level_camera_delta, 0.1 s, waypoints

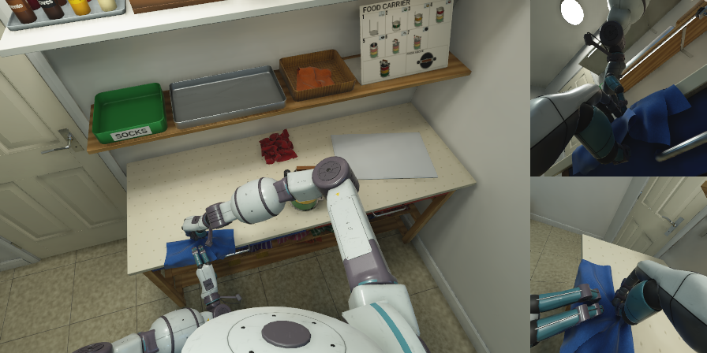R -312 1199 545, -2 100 0, -95 -2 32, 0, tips 19 57 150, 30 66 153, 6 66 154. L -298 1248 477, -40 38 84, 17 93 -34, 63, tips 21 -17 153, 30 -101 155, 6 -99 155. Base. Camera 2036, -2 81 58, 100 2 0

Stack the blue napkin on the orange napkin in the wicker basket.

R500499500500502500500t505515493i499487494m500494497 L502495494500501500492t500497500i500505500m500505500 B500500500
